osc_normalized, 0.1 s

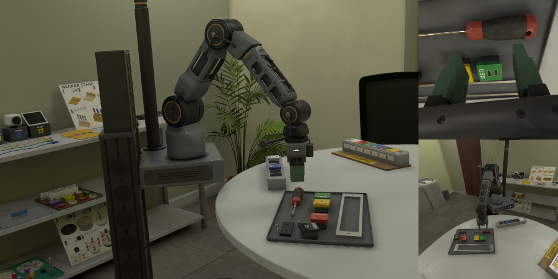R 377 -300 95, 0 0 -100, 31 95 0, 53. Base. Camera 11 -1572 483, 8 98 -20, 99 -10 -7

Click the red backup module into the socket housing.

[-0.001, -0.149, -0.003, -0.005, 0.004, -0.017, -0.13, 0.000, 0.000, 0.000]
